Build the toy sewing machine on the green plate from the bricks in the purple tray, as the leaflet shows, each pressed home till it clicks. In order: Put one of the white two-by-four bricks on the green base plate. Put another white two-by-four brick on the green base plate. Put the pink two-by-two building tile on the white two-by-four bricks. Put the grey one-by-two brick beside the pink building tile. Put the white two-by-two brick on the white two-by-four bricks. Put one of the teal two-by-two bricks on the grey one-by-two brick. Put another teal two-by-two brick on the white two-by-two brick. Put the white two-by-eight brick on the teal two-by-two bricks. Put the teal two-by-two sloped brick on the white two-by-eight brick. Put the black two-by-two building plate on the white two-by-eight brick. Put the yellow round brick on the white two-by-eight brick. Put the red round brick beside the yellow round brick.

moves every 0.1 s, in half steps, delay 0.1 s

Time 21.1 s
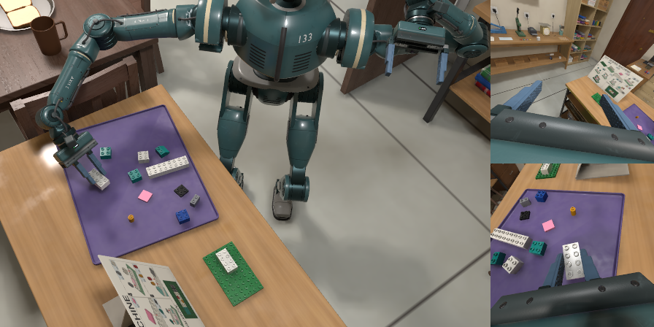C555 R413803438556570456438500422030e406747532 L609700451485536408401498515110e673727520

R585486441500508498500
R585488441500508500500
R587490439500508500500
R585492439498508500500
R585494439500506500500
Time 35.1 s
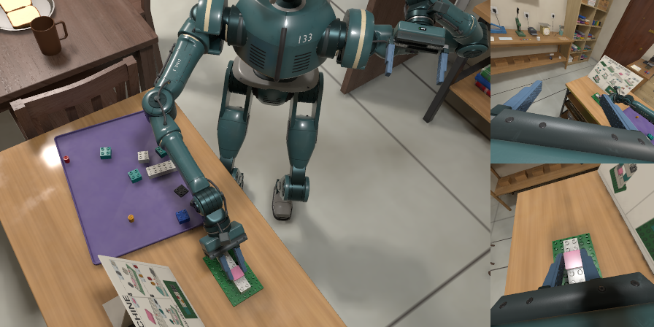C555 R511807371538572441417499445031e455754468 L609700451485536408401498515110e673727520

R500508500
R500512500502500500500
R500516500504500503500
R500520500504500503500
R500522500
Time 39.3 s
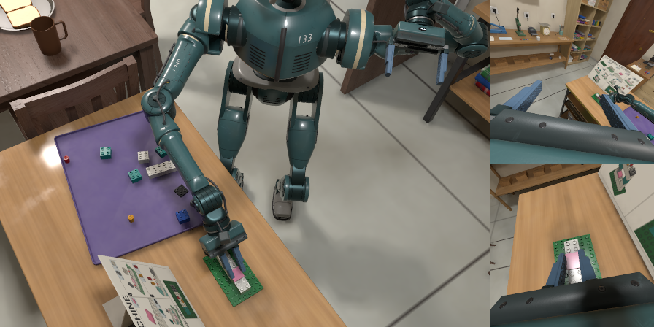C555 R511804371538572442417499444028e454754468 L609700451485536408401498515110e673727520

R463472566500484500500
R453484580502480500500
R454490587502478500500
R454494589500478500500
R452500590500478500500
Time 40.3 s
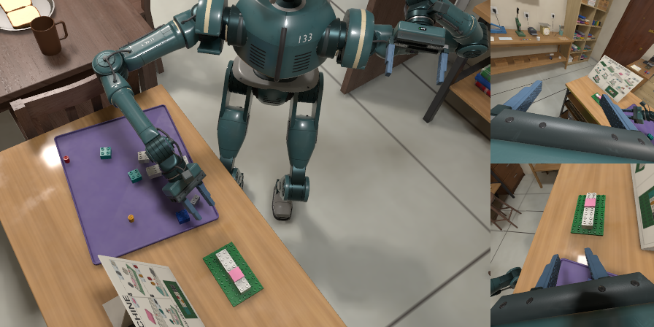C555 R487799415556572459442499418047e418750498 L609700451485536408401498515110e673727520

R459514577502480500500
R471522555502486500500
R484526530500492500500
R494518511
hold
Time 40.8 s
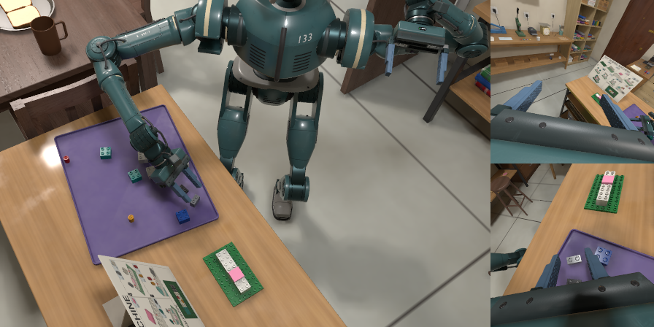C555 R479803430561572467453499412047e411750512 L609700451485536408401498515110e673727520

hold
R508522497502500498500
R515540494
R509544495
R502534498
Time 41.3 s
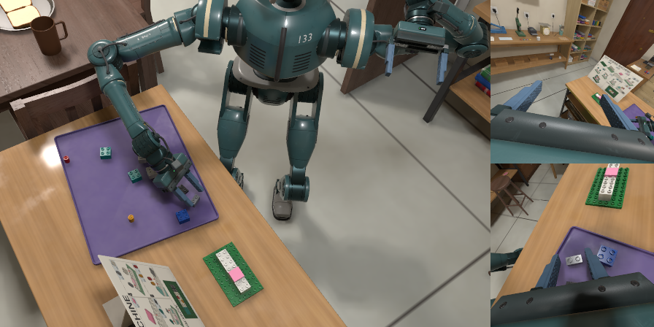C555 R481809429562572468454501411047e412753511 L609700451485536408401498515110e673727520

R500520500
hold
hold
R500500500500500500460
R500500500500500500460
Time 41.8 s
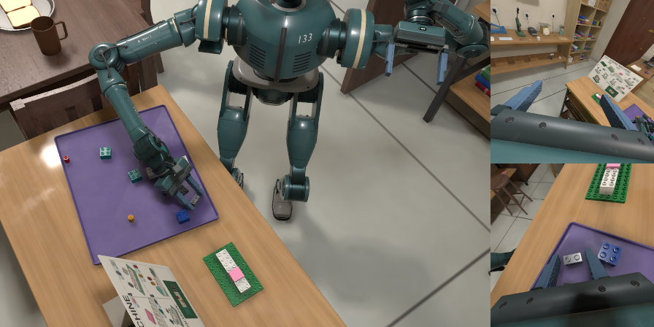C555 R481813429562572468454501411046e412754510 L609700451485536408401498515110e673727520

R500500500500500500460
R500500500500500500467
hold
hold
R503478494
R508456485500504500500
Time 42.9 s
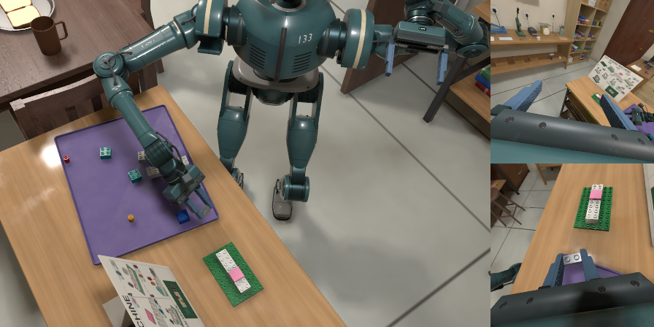C555 R490802412557572461443502418030e418752498 L609700451485536408401498515110e673727520

R551486404498522500500
R549488404498522500500
R549490404500522500500
R551494404500522500500
R551496406500524500500
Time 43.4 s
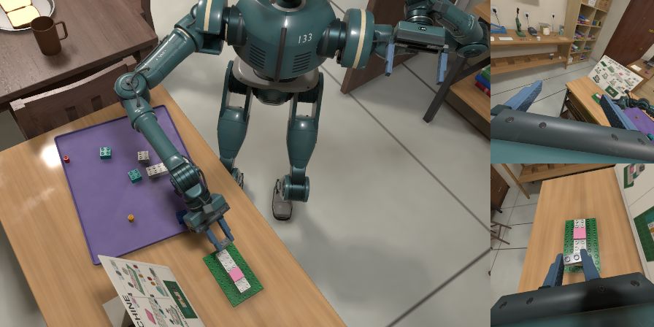C555 R505798385548572451428501431030e436751478 L609700451486536408401498515110e673727520

R549502408500522500500
R544510415498520500500
R528522441498514500500
R512532471498508500500
R502524488
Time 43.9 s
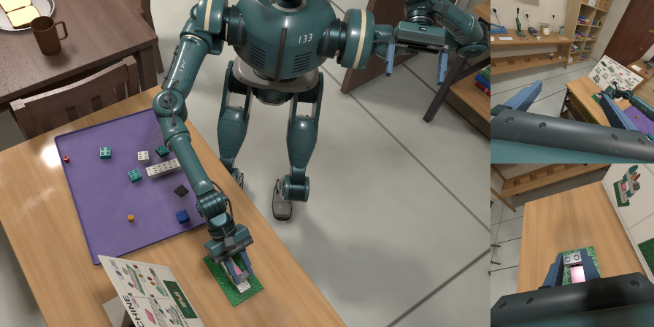C555 R516801365540572443417501444030e462751465 L610700451486536408401498515110e673727520

R500510498500502502500
hold
R500500500
hold
hold
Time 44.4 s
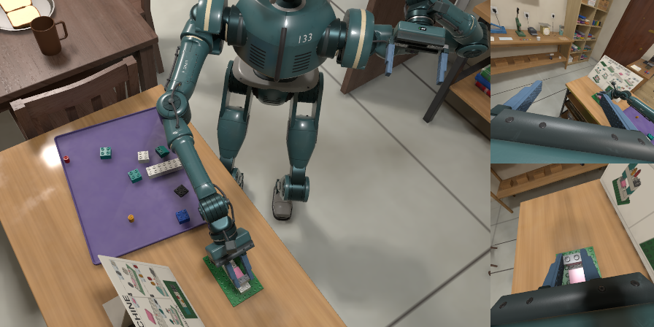C555 R516803364538572442417500445030e465753464 L609700451485536408401498515110e673727520

R497508504500500498500
R493514507
R493512505
R497508504
R500508502
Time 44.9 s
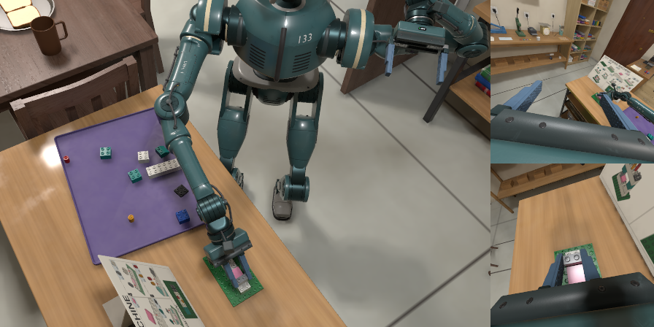C555 R515805365539572442417501445030e464754465 L609700451485536408401498515110e673727520

R498510502
R500510500
R500512500502500500500
R500518500504500503500
R500522500
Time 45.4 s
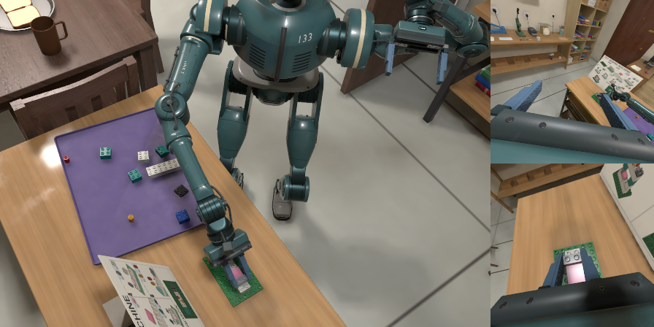C555 R515807365539572442417501445030e464755465 L609700451485536408401498515110e673727520

R500520502504500503500
hold
hold
R500522500
R500524500
R500514502502500500500
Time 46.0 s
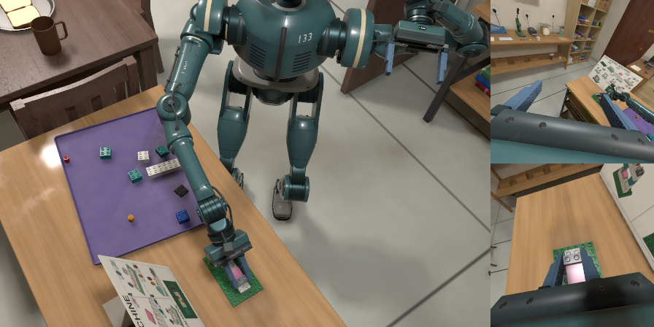C555 R515807365539572442417500445030e465755465 L609700452485536408401498515110e673727520

R500506502500500498512
R500504502
hold
hold
R500494500
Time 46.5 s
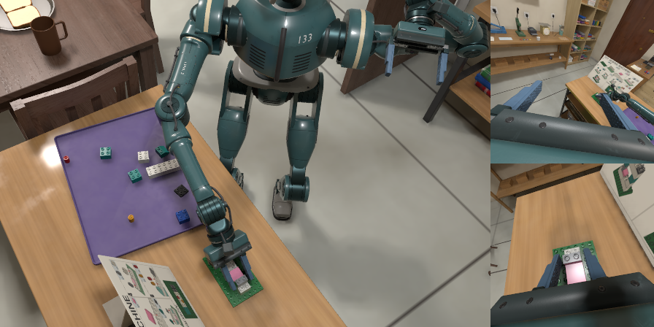C555 R515808365539572442417501445042e464756465 L609700451485536408401498515110e673727520

R497480504
R490464511500502500500
R469464536500506502500
R451474564502508502500
R441486579502508500500
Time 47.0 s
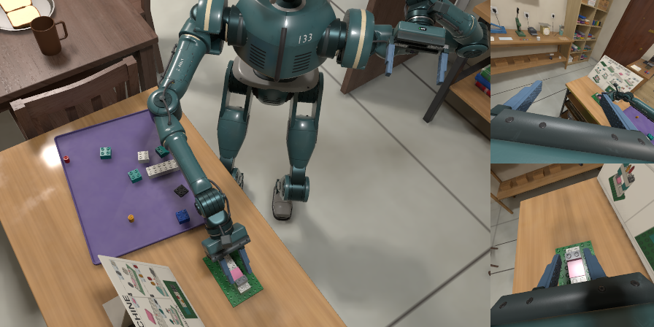C555 R512802369537572441415500447042e456751467 L610700451485536408401498515110e673727520

R439492583502510500509
R439496583502510500500
R439496583502508500500
R436498584502508500500e426488569
R436500584502510502500e434486570
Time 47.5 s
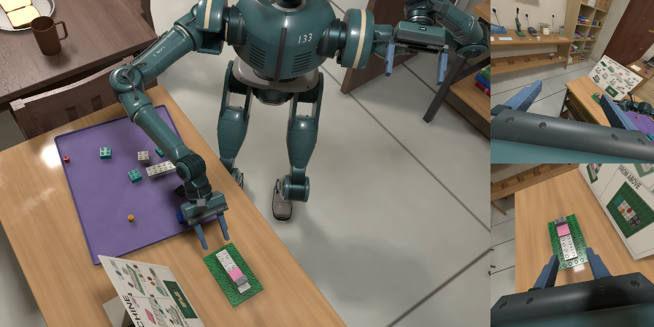C555 R495799391532573439411501455051e430746482 L609700451485536408401498515110e673727520

R439500583502510502500
R439500583502510500500
R437500582502510500500
R436502584502508500500
R436504584502508500500
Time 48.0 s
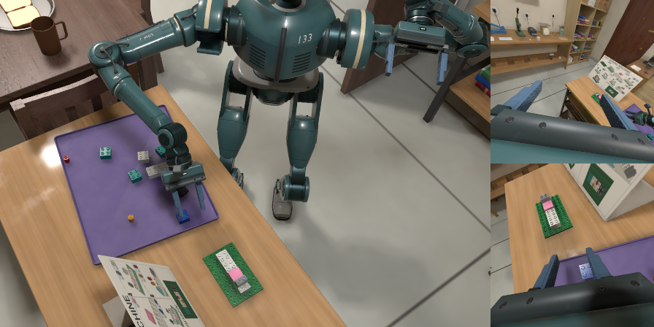C555 R478798414525573437407500463051e414744503 L609700451485536408401498515110e673727520

R437504582502510502500
R437504582502510502500
R436506584502510500500
R436506584502510500500
R437506582502508502500
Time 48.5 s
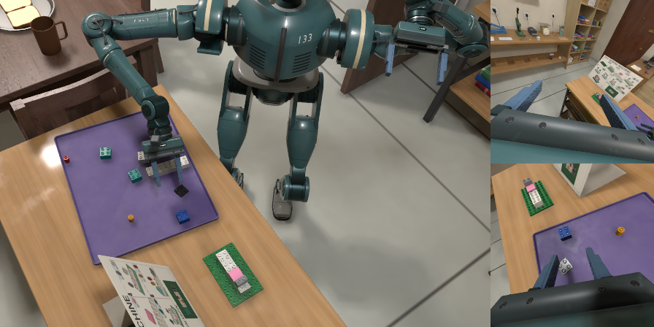C555 R461799437519574435404500472051e406742531 L609700451485536408401498515110e673727520

R437506582502508502500
R439508583504510501500
R441510579504510501500e522482604
R446512573502508500500
R461518551500506500500
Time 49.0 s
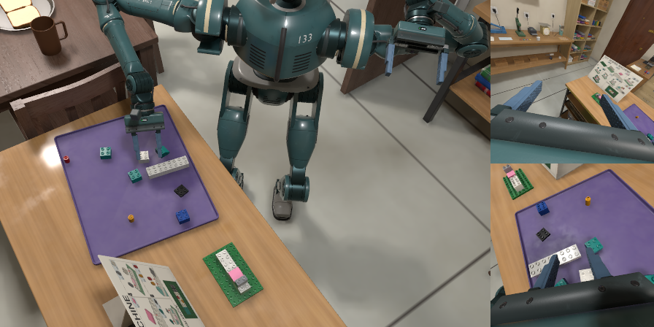C555 R443801460512575436402500481051e409736561 L609700451485536408401498515110e673727520

R478524529
R490516511
hold
hold
hold
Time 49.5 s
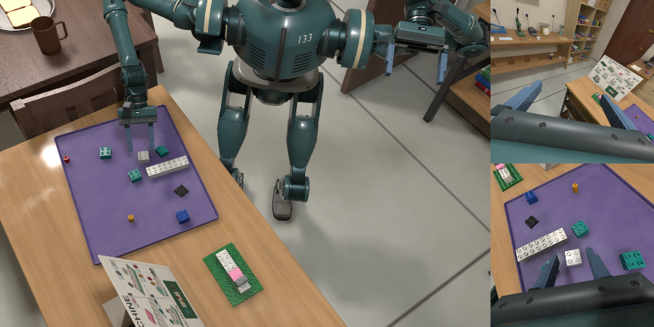C555 R438804468511575435401500484051e412734570 L609700451485536408401498515110e673727520

R503516490500502500495
R506532483
R504534486
R501530496502500500500
R500518500
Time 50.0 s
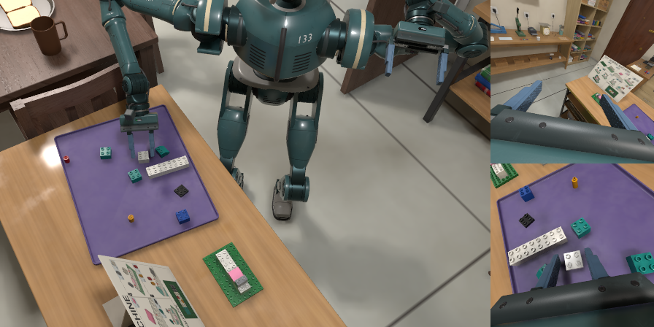C555 R438810465510576435401500484046e410736565 L609700451485536408401498515110e673727520

hold
hold
R500500500500500500460
R500500500500500500460
R500500500500500500460
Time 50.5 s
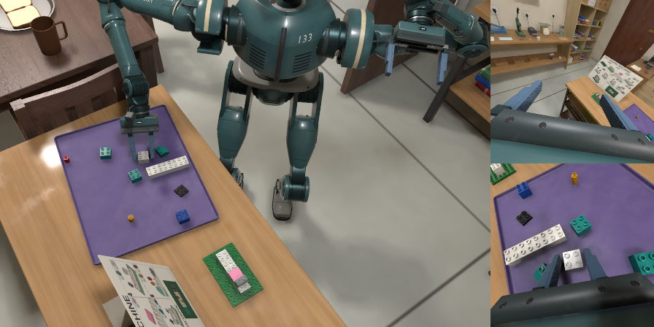C555 R439812465510576436401500484039e409736563 L609700451485536408401498515110e673727520

R500500500500500500466
hold
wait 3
R500476500
R503452496
R521442477500496500500
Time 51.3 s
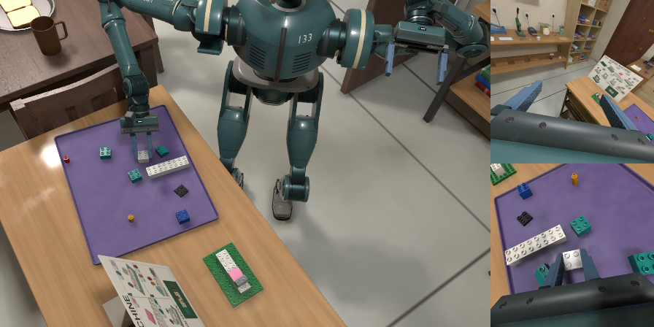C555 R438810465510576436401500484030e410736564 L609700451485536408401498515110e673727520

R541444451500490500500
R556458431500488500500
R561474419500488500500
R566482414498488500500
R566486414498488500500
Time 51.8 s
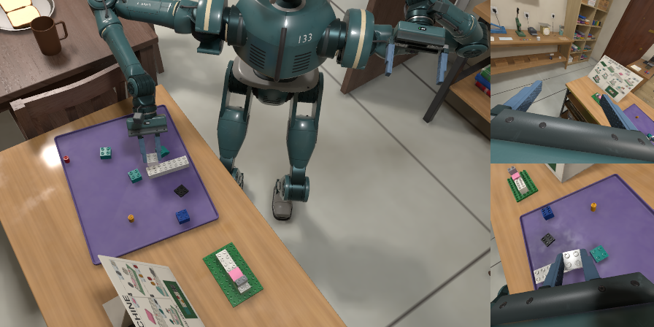C555 R450798451515576437403500476030e406738550 L609700451485536408401498515110e673727520

R566490416500488500500
R566494416500488498500
R568496414498488500500e521506390
R568496416498488500500
R566496416500488500500
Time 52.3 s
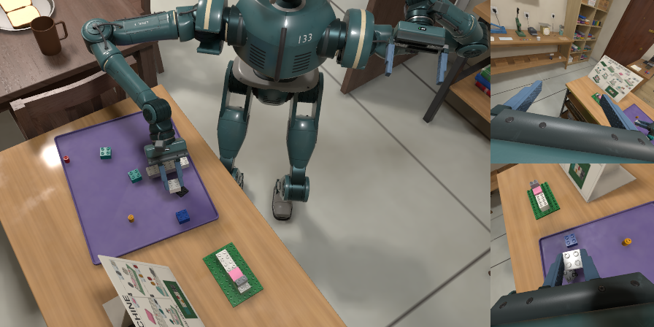C555 R468796427523576439406500465030e408742518 L609700451486536408401498515110e673727520

R566500416500486500500
R566502416500486500500
R566504416498488500500
R566504416498488498500e561502419
R563508418500488498500
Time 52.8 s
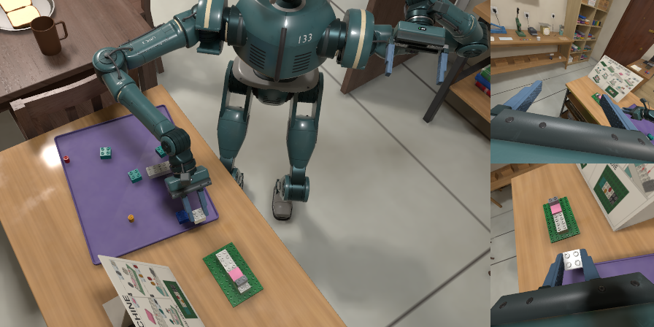C555 R486796404530576443411500454030e421744492 L609700451486536408401498515110e673727520

R561512419500488500500
R556518427498490500500
R537526450498494500500
R515532476498496500500
R503522490
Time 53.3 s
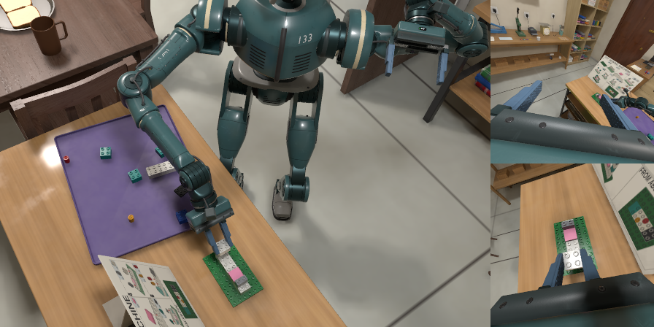C555 R502800384536576446416501445030e439747475 L610700451486536408401498515110e673727520

R500508498
hold
hold
hold
R498500500
R498504500502500500500
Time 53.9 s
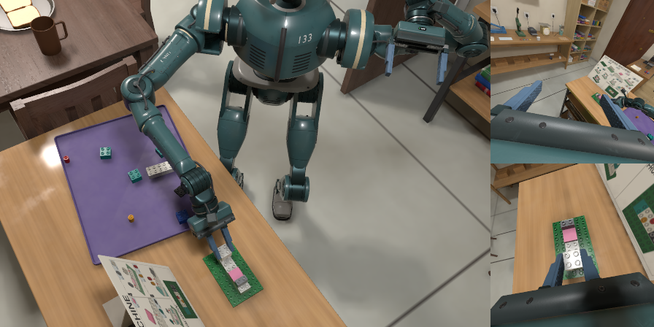C555 R503803383537576446417500444030e440749474 L609700451485536408401498515110e673727520

R500512500502502502500
R502514502
R500510502
R498508500
R500508500
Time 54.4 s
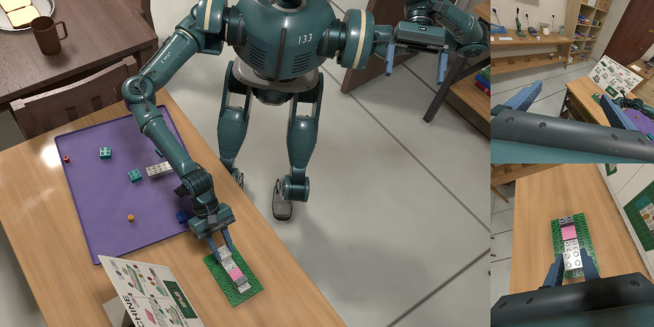C555 R503805384535576446416500445030e441750474 L609700451485536408401498515110e673727520

R502510500
R500512500502500500500
R498518500
R500524500504500503500
R500526500
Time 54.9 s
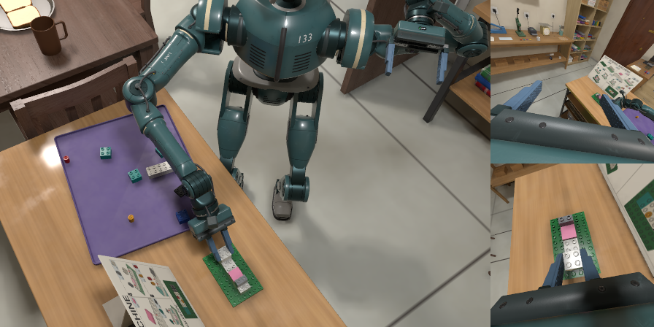C555 R503806384536576446416500445030e441751474 L609700451485536408401498515110e673727520

R498522500504500503500
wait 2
R498512500502500502500
R500504500500500500513
R500502500
hold
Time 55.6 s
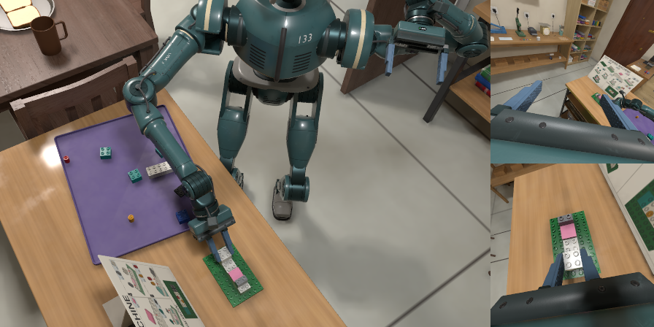C555 R503807383536576446416500445033e441751474 L609700451485536408401498515110e673727520

hold
R498494500
R496478501500502500500
R491464507500508500500
R477466523500520500500
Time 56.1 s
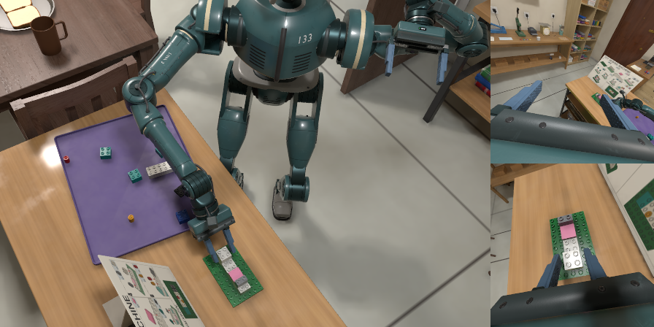C555 R502805384535576446416500446043e441750474 L609700451485536408401498515110e673727520

R458478539500530500500
R448484545498536500500
R447492549500538500509
R447494551500538500500
R447496551500536500500
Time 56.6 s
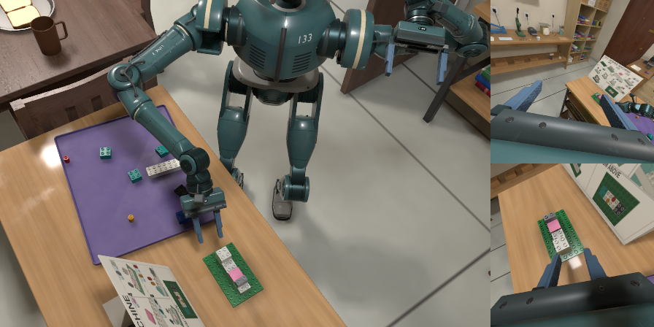C555 R491799394519576438404500471046e430746482 L609700451485536408401498515110e673727520

R445498551500536500500e467494536
R445500551500538500500
R444500553500538500500
R444500553500538500500
R444500553500538500500
